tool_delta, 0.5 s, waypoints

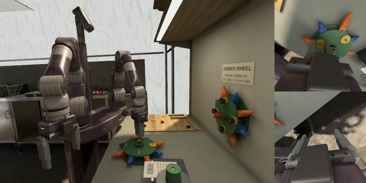R -255 256 408, 0 100 -1, -43 0 -91, 94. L -2 330 692, 0 100 0, 46 0 -89, 31. Base. Camera 403, -1 15 99, 100 4 0

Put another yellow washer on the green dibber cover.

R501499500500499500500 L500500521500500500469 B500500500
